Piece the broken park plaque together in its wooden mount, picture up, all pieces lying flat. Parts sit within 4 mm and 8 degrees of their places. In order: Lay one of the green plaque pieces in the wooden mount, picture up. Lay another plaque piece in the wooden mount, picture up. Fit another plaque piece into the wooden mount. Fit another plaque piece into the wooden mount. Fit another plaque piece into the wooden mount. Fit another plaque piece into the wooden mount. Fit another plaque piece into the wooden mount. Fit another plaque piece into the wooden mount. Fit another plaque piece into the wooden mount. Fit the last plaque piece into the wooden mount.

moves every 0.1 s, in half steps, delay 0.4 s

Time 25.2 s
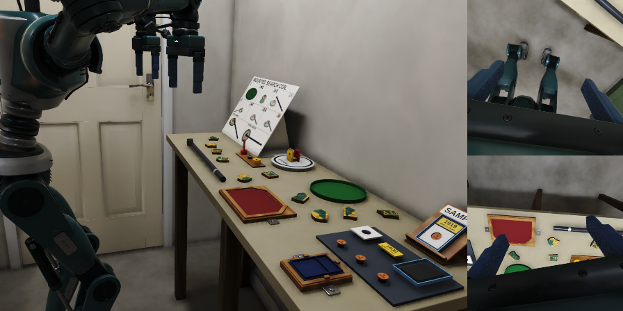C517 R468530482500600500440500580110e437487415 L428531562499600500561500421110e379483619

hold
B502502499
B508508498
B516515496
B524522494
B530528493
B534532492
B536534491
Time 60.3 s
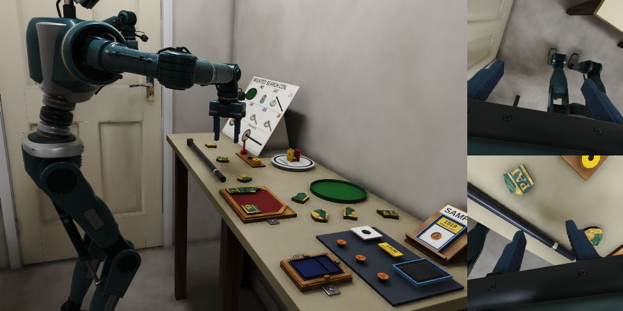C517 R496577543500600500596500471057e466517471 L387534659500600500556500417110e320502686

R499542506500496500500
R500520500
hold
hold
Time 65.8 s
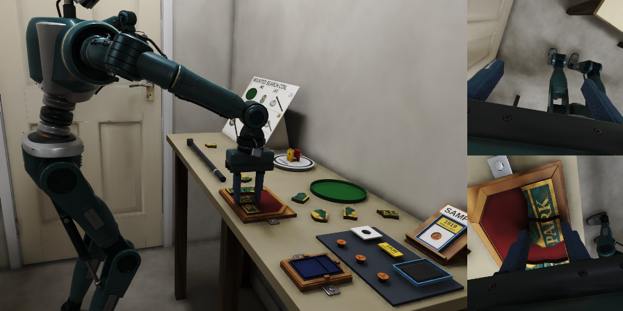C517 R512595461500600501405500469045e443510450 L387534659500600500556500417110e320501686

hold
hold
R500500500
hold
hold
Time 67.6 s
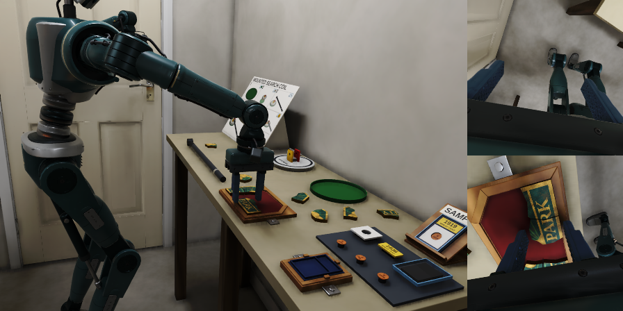C517 R511593461500600501405500469051e443510450 L387534659500600500556500417110e320501686

R473486631500416502500
R472498637500412502500
R473500635500412500500
R472502637502414500500
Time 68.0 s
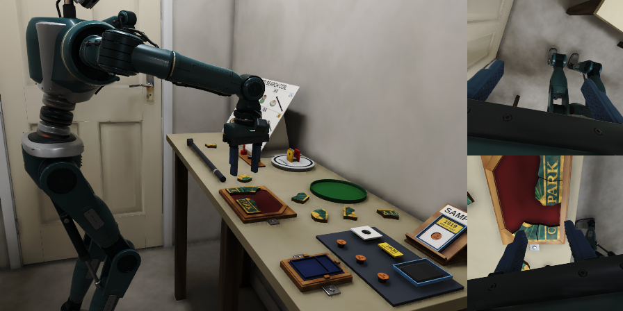C517 R509578474500600500418500442054e440508448 L387534659500600500556500417110e320501686

R472502637502414500500
R472500637500412502500e570522557
R473500635500412500500
R475498636502414500500
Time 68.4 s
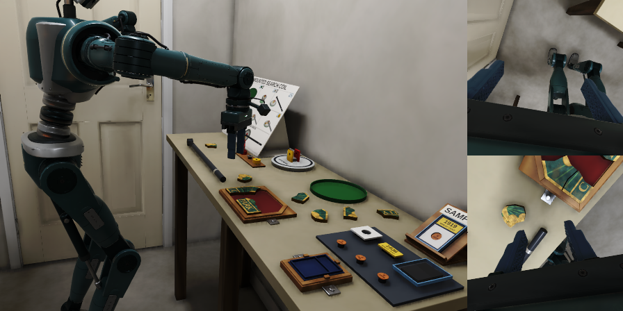C517 R503576502500600499467499405054e447511453 L387534659500600500556500417110e320501686

R470502637502414500500
R473500635500414500500
R473500635500412500500
R472500637500412500500
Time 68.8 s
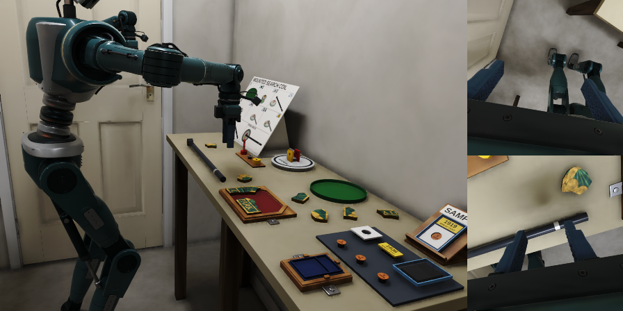C517 R497576530501600500530499405054e461515465 L387534659500600500556500417110e320501686

R470504637502412500500e539508620
R471518635502412500500
R473534633500414500500
R474556619500422500500
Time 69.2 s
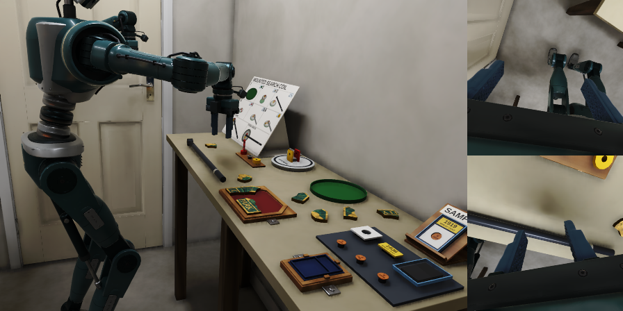C517 R492576554500600500576499435054e474520485 L387534659500600500556500417110e320501686

R477570602502434500500
R486560571502454500500
R491540543500470500500
R498518520
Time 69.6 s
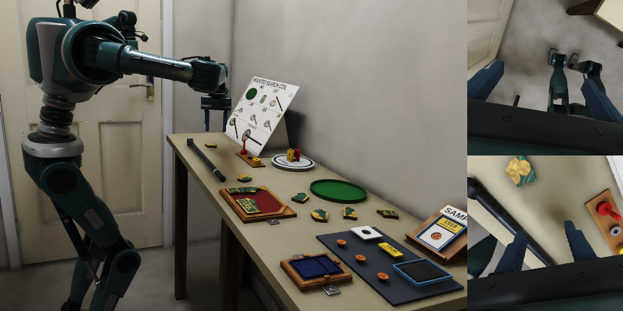C517 R486578583500600500600500492054e480523511 L387534659500600500556500417110e320502686

R499508504502496498500
R500502498
hold
hold
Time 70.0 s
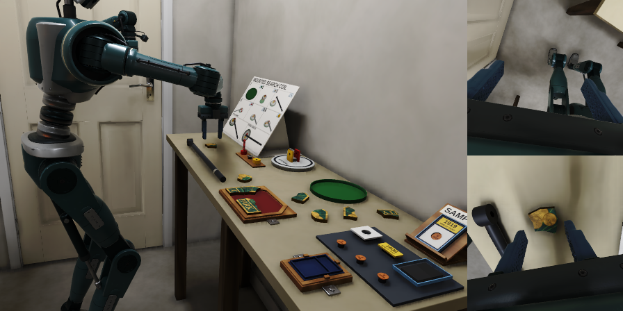C517 R482591603499600500593501536054e478528528 L387534659500600500556500417110e320502686

R500508500
R498516498
R499522496500498500500
R498522498
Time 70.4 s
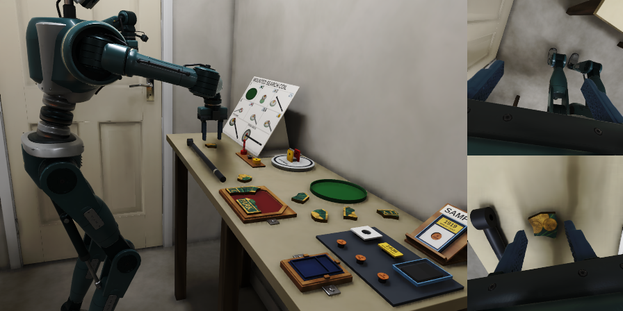C517 R482592603500600501593500538054e478529528 L387534659500600500556500417110e320502686

R500520498
R500516500
hold
hold
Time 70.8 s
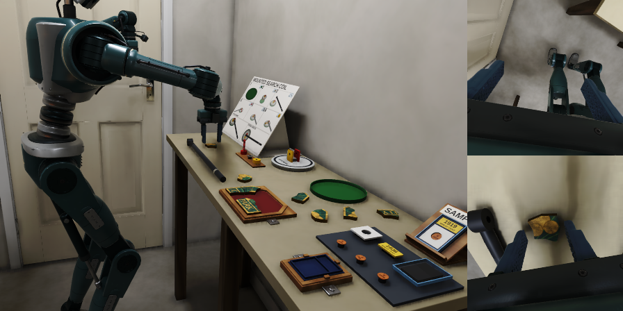C517 R481595603500600501592500539054e478530528 L387534659500600500556500417110e320502686

hold
R500500500500500500482
hold
hold
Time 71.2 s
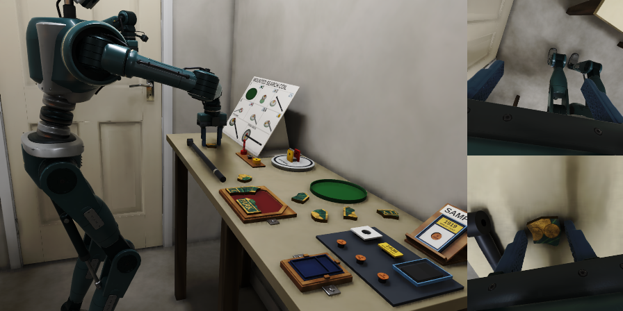C517 R481598603500600501592500539054e478531528 L387534659500600500556500417110e320502686

hold
R500498500
R500486500500500500494
R503468496500502500500
R506452483500506500500
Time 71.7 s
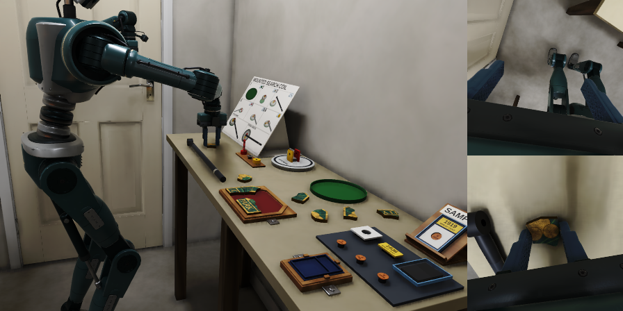C517 R481598603500600501592500539041e478531528 L387534659500600500556500417110e320502686

R512446462500512500500
R521460429500522500500
R528480400500532500500
R535496378500538502500
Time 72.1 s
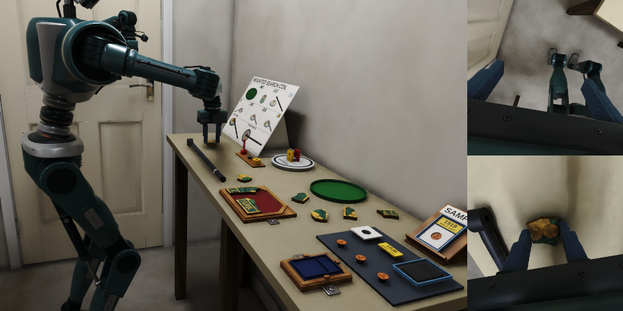C517 R482594602500600501593500538040e478530527 L387534659500600500556500417110e320502686

R537500369500540502500
R538500365498540502500
R538500363498542500500
R538500365498542500500
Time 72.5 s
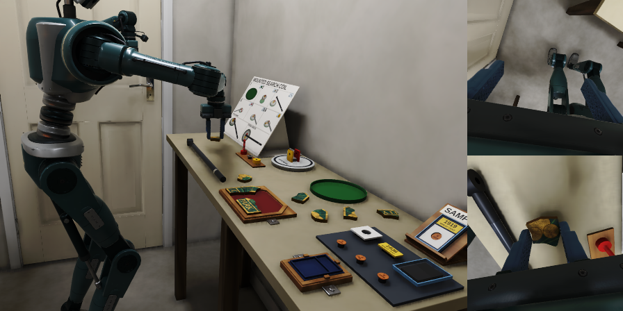C517 R486587586501600501598499521040e479526513 L387534659500600500556500417110e320502686

R538500365500542500500
R540498363500542500500
R538498363500540500500
R538500363498540502500
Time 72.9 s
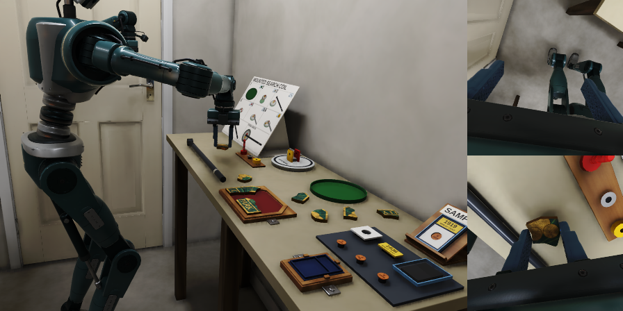C517 R494587558500600501600500491040e475524488 L387534659500600500556500417110e320502686

R538500363498542502500
R538500365500542500500
R538498365500542500500
R538498365498542500500
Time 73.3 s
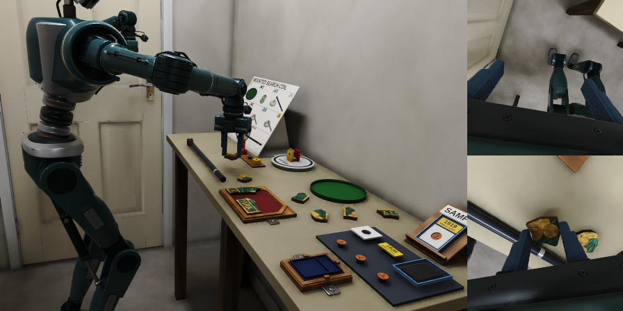C517 R502587529500600501592500462040e464519469 L387534659500600500556500417110e320502686

R538498363498542500500
R538500363498540500500
R537500369500540500500
R531506386500536500500
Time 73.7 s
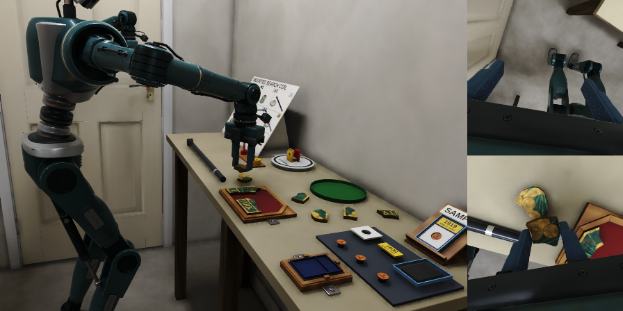C517 R510587501499600501577501436040e453514458 L387534659500600500556500417110e320502686

R525512407498528500500
R516520440498518500500
R509524467498510500500
R505516487
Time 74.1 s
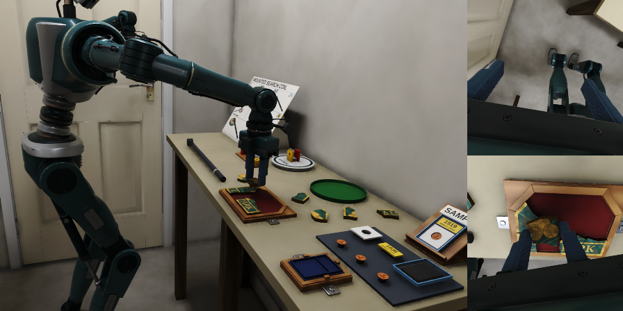C517 R518587473499600501554501416040e449512454 L387534659500600500556500417110e320502686

R501506496
hold
hold
R500500502
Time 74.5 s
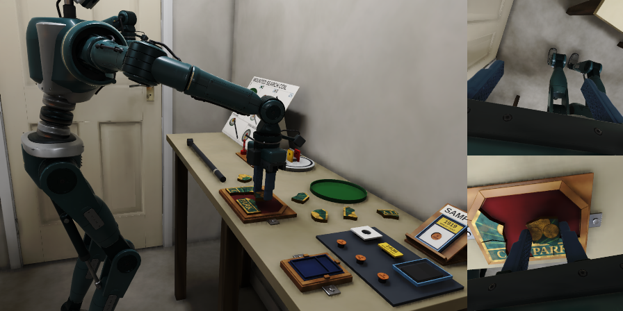C517 R521592462499600501544501410040e450513455 L387534659500600500556500417110e320502686

R502504502502498498500
R502506502
R502508502
R500508502
R500508500
R500508500
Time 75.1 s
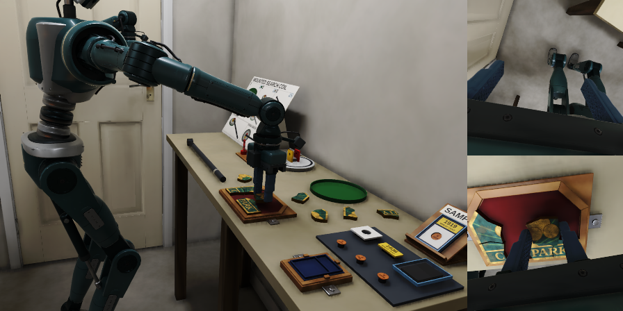C517 R522592462500600500544501410040e451514455 L387534659500600500556500417110e320502686

R500508500
R498506500
hold
R498500500
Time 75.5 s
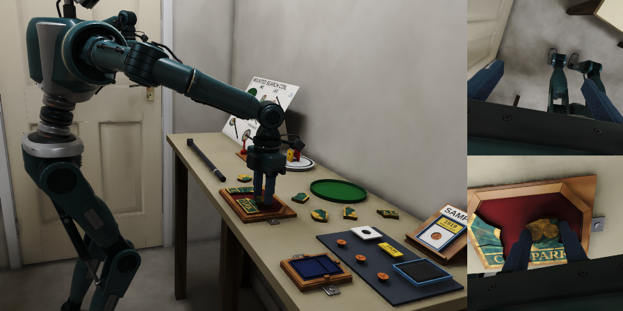C517 R522594462500600501545501410040e451514456 L387534659500600500556500417110e320502686

R498500500
hold
hold
R498500500500500500510
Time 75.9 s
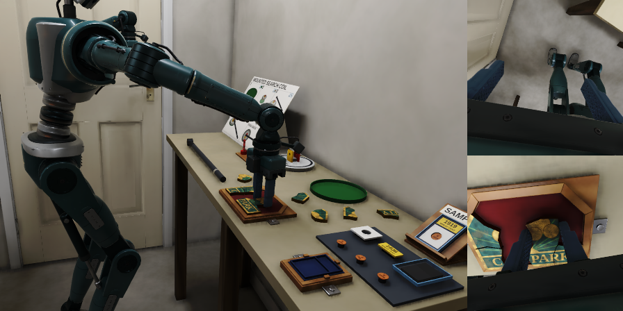C517 R522595462500600501545501411040e451514456 L387534659500600500556500417110e320502686

R498500500500500500506
hold
hold
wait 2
R500486500
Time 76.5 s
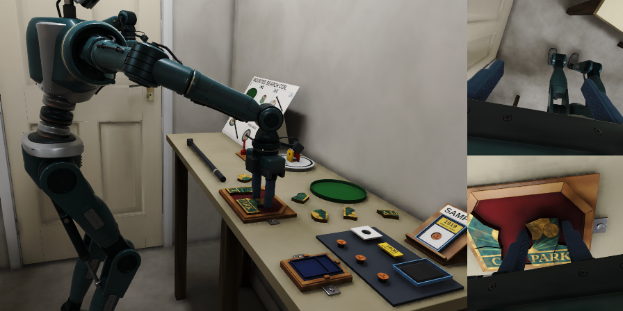C517 R521596462500600501545501411046e451514456 L387534659500600500556500417110e320502686

R500468502
R497440505
R491416514
R483400523
R478396530
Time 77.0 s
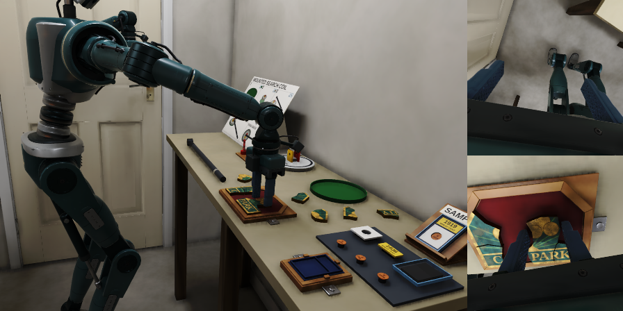C517 R521594462500600501545501411046e451514456 L387534659500600500556500417110e320502686

R475400534
R477408532498500502500
R483430523
R491454514
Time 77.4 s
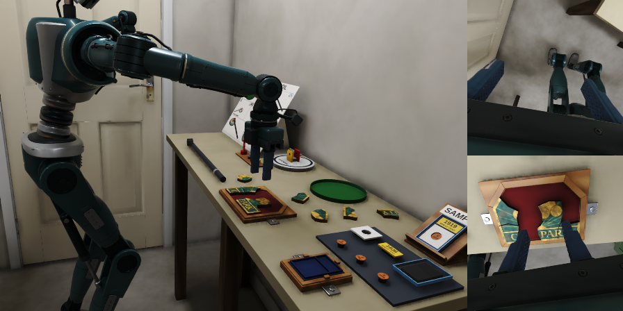C517 R519579465501600501545501411046e446510452 L387534659500600500556500417110e320502686

R496478507
R499494504
hold
hold
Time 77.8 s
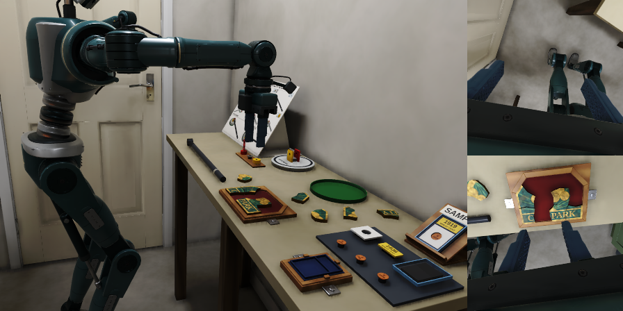C517 R514559471500600500545499411046e442507450 L387534659500600500556500417110e320502686

hold
B500499500
B500496500
B500493500
B499490500
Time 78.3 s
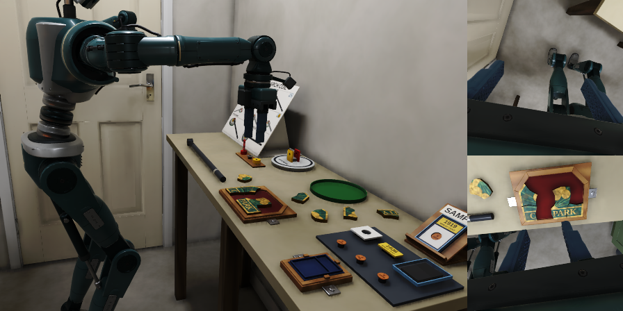C517 R514557472500600500545500411046e442507450 L387534659500600500556500417110e320502686

B499487500
B499484500
B499482500
B499480500
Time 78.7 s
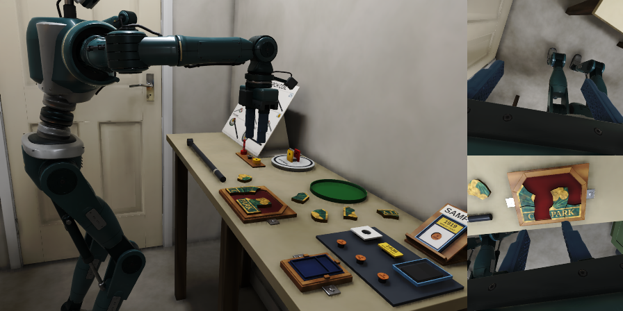C517 R515557471500600500545500411046e443507449 L387534658500600500556500417110e320502685

B499477500
B499474500
B498472500
B498470500
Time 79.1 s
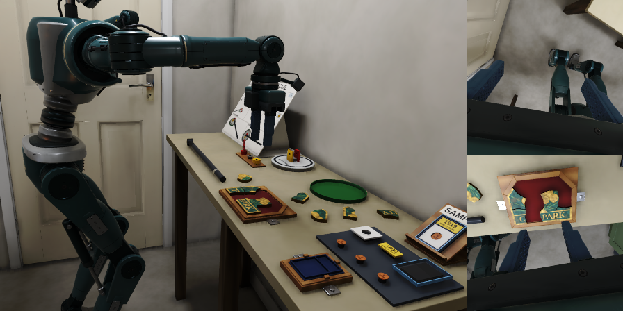C517 R519557464500600500545500411046e446507443 L391534652500600500556500417110e324502679

B498469500
B498467500
B498465500
B498463500
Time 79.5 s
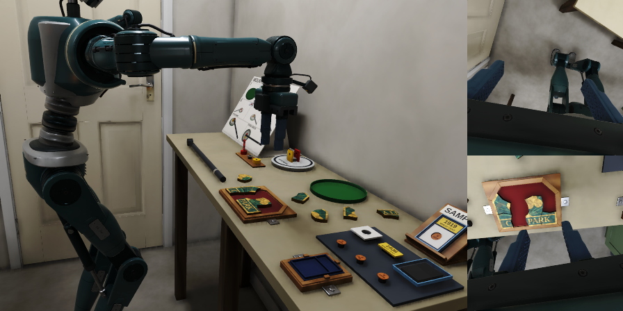C517 R524557455500600500545500411046e452507434 L397534642500600500556500417110e329502671

B498462500
B498460500
B498460500
B497459500
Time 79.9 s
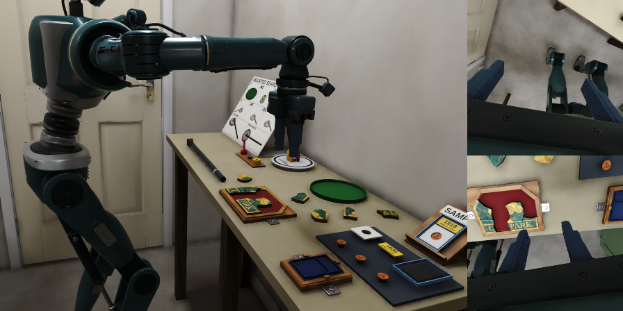C517 R531557443500600500545500411046e459507423 L404534630500600500556500417110e336502659

B497459500
B498458500
B498459500
B498459500
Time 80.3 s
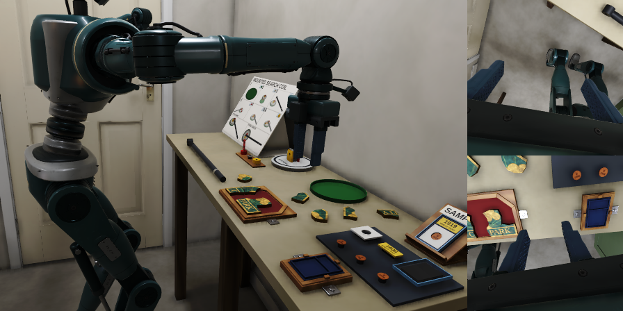C517 R540557429500600500545500411046e467507409 L413534616500600500556500417110e345502645

B497459500
B497459500
B498460500
B498461500
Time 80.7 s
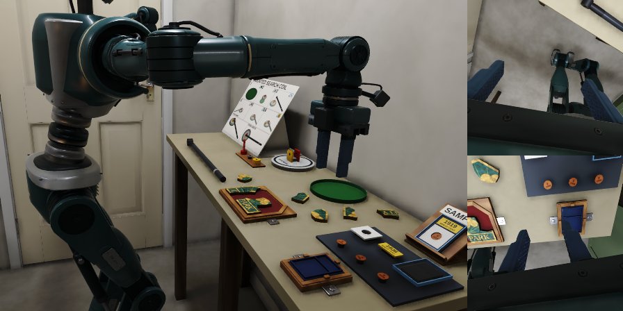C517 R549557414500600500545500411046e476507394 L422534601500600500556500417110e354502630

B498463499
B498464499
B498465500
B498466501
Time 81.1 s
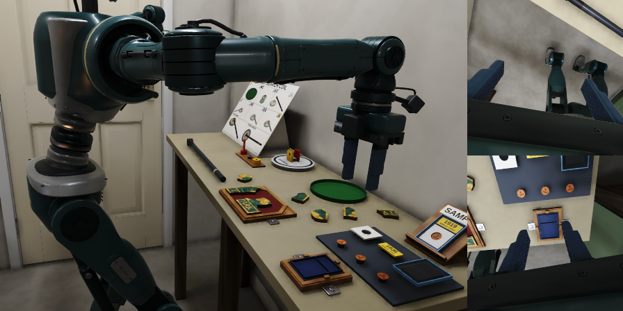C517 R558557399500600500545500411046e485507379 L430534587500600500556500417110e362502615

B498468500
B498471500
B499473500
B499475500
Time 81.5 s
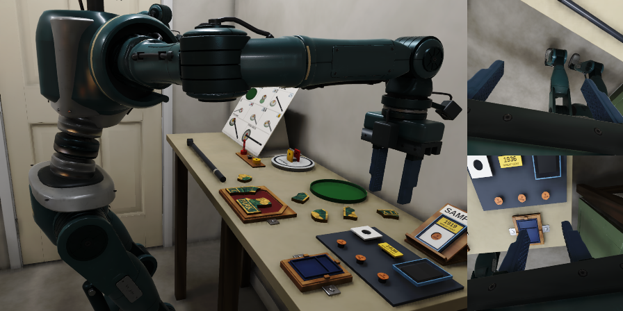C517 R565557386500600500545500411046e493507366 L438534574500600500556500417110e370502602

B499478500
B498480500
B499483500
B499485500
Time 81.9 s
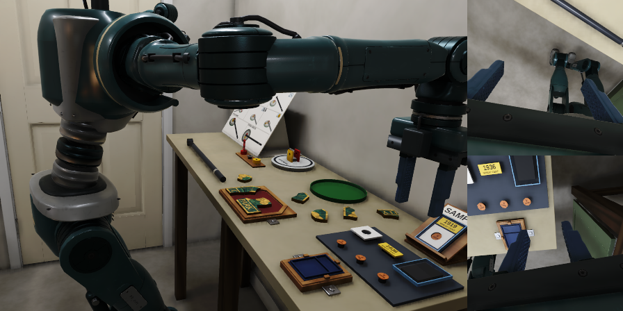C517 R572557376500600500545500411046e499507355 L444534563500600500556500417110e377502591

B500488500
B499491500
B500494500
B500497500
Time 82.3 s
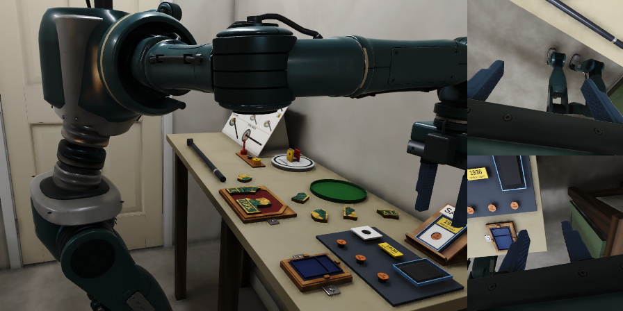C517 R576557369500600500545500411046e504507348 L448534556500600500556500417110e381502584

hold
hold
hold
hold
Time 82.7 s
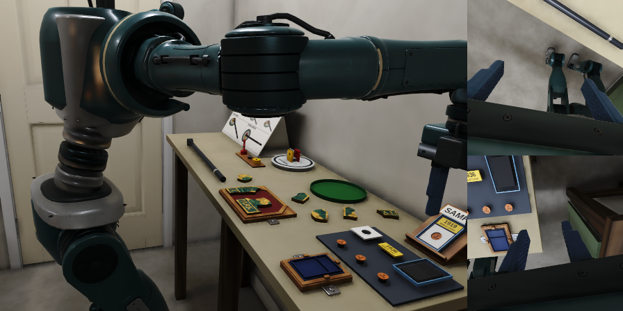C517 R578557366500600500545500411046e506507344 L450534553500600500556500417110e383502580

hold
R497500514500498500500
R491500533500496500497
R485500566500492500500
R479502596500488500500
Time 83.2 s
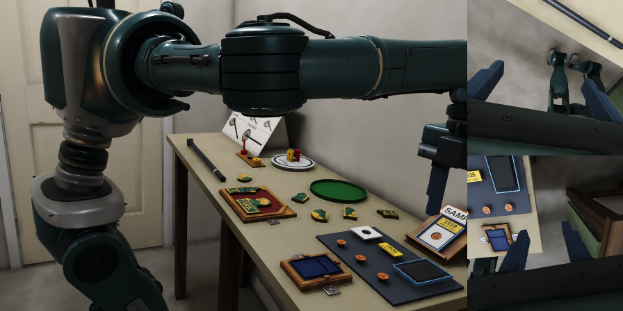C517 R578557366500600500545500411046e506507344 L450534553500600500556500417110e383502580

R473506623500484500500
R468514638502482500500
R467528644502480500500
R467540642502480500500
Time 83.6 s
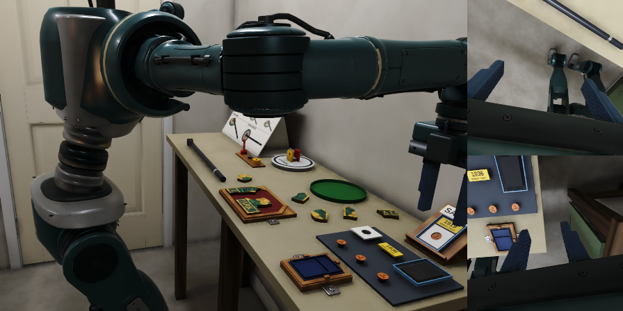C517 R576557373500600500547500412043e507508344 L450534553500600500556500417110e383502580

R467548642502480500500
R465552642502482500500
R465556642500482500500e564540576
R465556642500482500500e563542590
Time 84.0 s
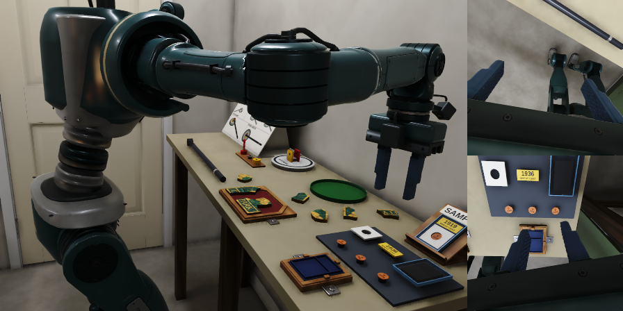C517 R570559396500600500557500418043e514511349 L450534553500600500556500417110e383502580

R467554642502480500500
R465556642502480500500
R466556638500482500500
R467554634500482500500
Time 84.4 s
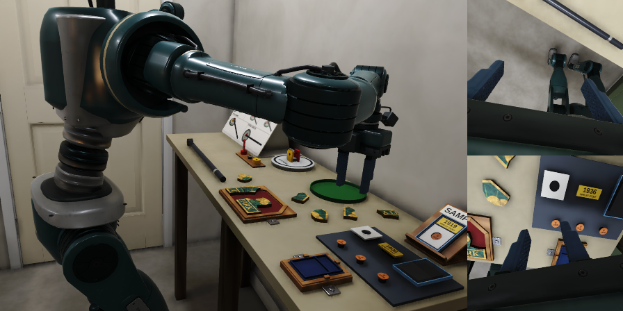C517 R562571429500600500569500427043e527520363 L450534553500600500556500417110e383502580

R471550613502486500500
R478542587502488500500
R487530553
R495518525500496498500
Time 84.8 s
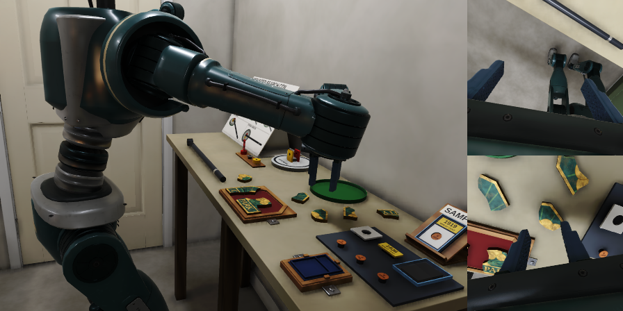C517 R555582459500600500578500438043e538530386 L450534553500600500556500417110e384502580

R498510508
R500504502
hold
hold
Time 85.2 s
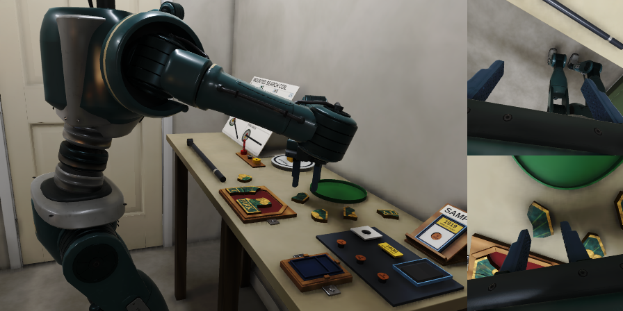C517 R551591477499600500583500444043e540536403 L450534553500600500556500417110e384502580

R498506498502500500500
R496514497502498502500
R496520497
R498522498
R500518500
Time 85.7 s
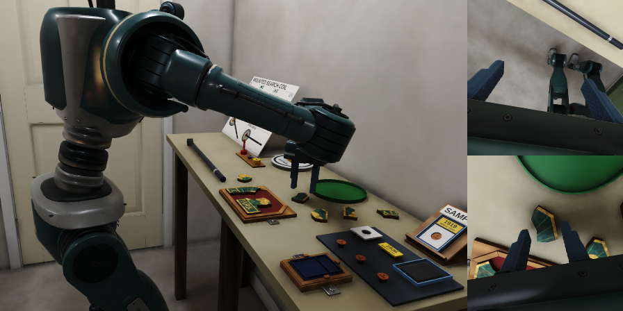C517 R550592479500600500584500445043e540537404 L450534553500600500556500417110e383502580

R500514500
R500508500
hold
hold
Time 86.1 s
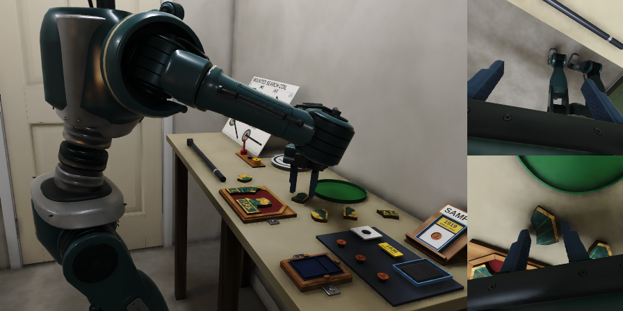C517 R550595478499600501584501446043e540538404 L450534553500600500556500417110e383502580

R500500500500500500483
hold
hold
hold
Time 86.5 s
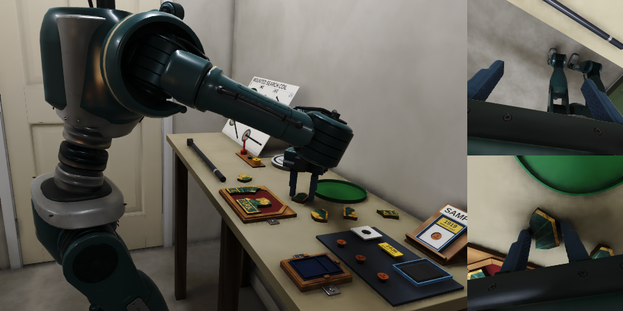C517 R550598478499600501584501446043e539539404 L450534553500600500556500417110e383502580

R500498500
R500486500500500500493
R498472498500502500504
R488460489500508500500
R474458476500518500500
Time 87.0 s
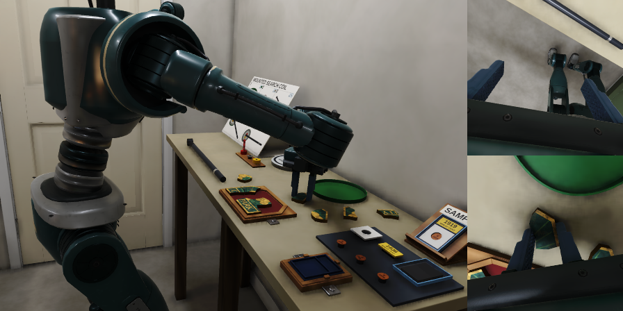C517 R550598478499600501584501446032e539539404 L450534553500600500556500417110e383502580

R456470456500534500500
R439486439500548500500
R424498423500558502500
R419500418500560502500
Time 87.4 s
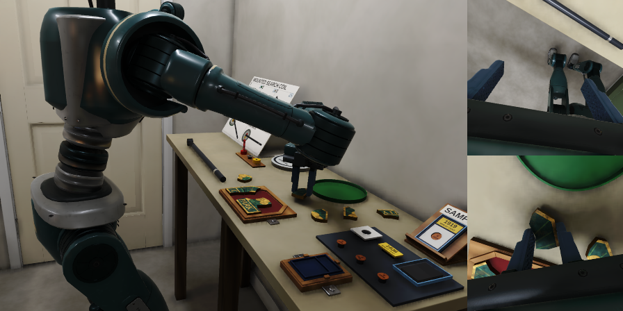C517 R549593477499600501583501444031e540537402 L450534553500600500556500417110e383502580

R429502429500552502500
R445504448500540500500
R467508469500524500500
R485510485500512502500
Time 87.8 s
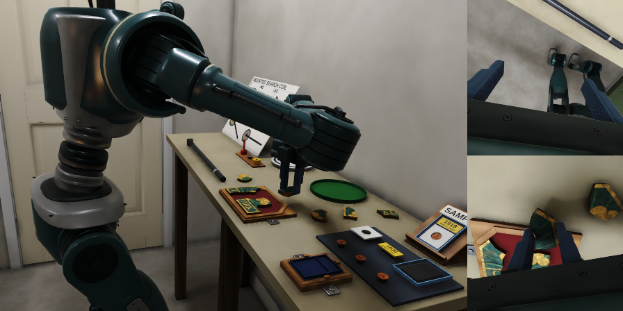C517 R539589468500600501566501425031e537537390 L450534553500600500556500417110e383502580

R495506495
Re502494500
hold
hold
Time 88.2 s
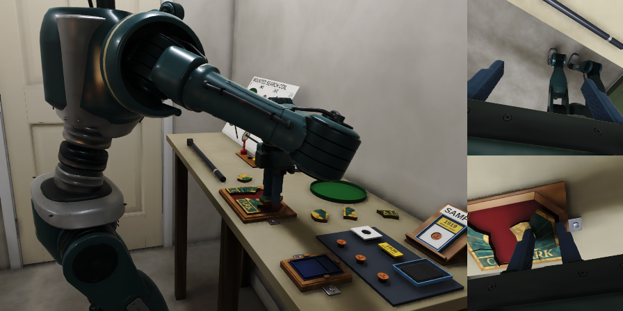C517 R525590454500600501536501407031e533536378 L450534553500600500556500417110e383502580

hold
R500502500498500498500
R500504498
R498506498498502500500
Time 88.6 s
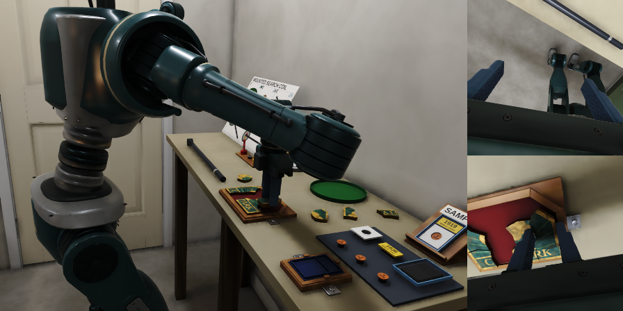C517 R525591453499600501534501406031e533535378 L450534553500600500556500417110e383502580

R500508498
R500508498
R500506498
R500506500
